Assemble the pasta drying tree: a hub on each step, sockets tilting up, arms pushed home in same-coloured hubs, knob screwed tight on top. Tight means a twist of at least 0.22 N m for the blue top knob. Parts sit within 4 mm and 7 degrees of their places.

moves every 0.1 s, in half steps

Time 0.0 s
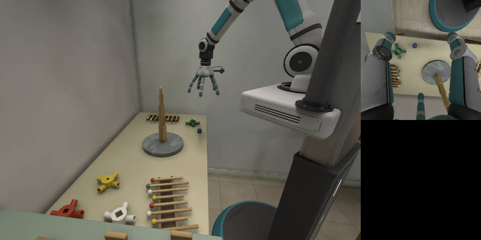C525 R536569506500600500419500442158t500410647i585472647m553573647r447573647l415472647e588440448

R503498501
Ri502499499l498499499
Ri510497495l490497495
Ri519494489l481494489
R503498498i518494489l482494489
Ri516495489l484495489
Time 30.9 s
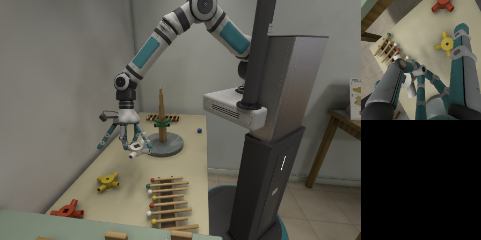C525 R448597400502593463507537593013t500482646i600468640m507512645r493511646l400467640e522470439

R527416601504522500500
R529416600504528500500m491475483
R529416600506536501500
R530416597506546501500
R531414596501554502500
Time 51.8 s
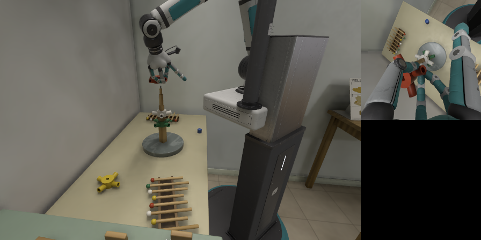C525 R481544464514589544453545424013t500482646i600467640m507511644r494510645l411471645e563445449

R517504532498508501500
R511514517498504501500m498479488r504473482
R505516508
R504512502
R503506501
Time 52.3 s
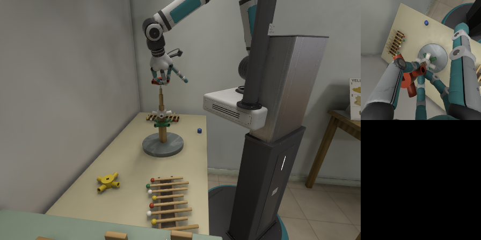C525 R482548467515589542451544425013t500482646i600467640m507511644r493510645l411471645e563445450

Rm499479488
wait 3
Rt500532476m500479488r503473482
R502500499
hold
hold
Rm501479489r502473482
hold
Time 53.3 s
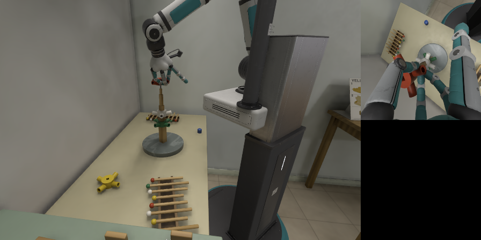C525 R482548467515589542451544425013t500482646i600467640m507511644r493510645l411471645e563445450

R503498501501500502500
R502502499503500505500
R502508496504498507500
R503524498504498507500
R504542500503500505500m502479490
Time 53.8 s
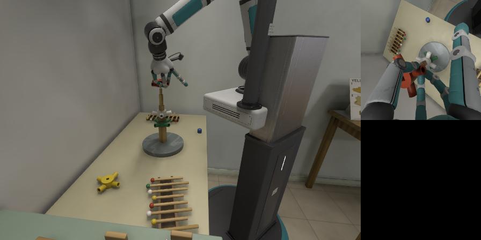C525 R482552466510589545450544425013t500482646i600467640m507511644r493510645l411471645e563445450

R503548501502500503500
R502544499r501472483
R502532499
R503520501
R503510501
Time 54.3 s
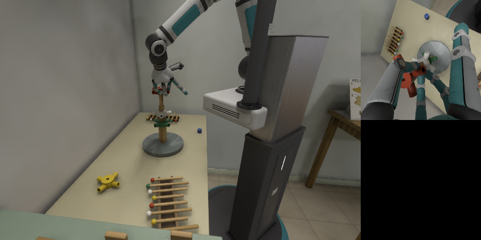C525 R482561466510588546449544426013t500482646i600467640m508511644r493510645l411471645e558446449

R500504500m503479489
R502502499
R504502500
R506502501
R504502502
